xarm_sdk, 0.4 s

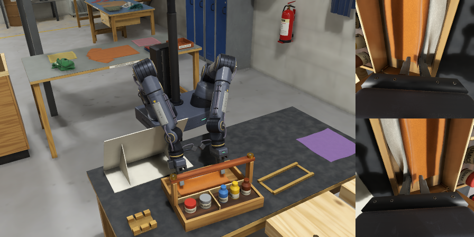R 511 -302 50, 29 -5 -95, 94 -17 30, 22. L 547 -96 50, 29 -5 -96, -94 17 -30, 22. Base. Camera 1596 -916 1060, -76 43 -48, 51 86 -4
right.set_servo_cartesian([511.0, -301.7, 50.3, 162.7, 0.1, 80.0])
right.set_gripper_position(166)
left.set_servo_cartesian([546.8, -96.2, 50.4, -162.8, -0.1, -100.2])
left.set_gripper_position(172)
base.move(0.0, 0.0, 0.0)

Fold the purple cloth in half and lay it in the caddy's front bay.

right.set_servo_cartesian([506.5, -301.1, 58.6, 163.7, -0.1, 80.0])
left.set_servo_cartesian([542.9, -95.9, 58.0, -163.8, 0.1, -100.2])
base.move(0.0, 0.2, 0.0)
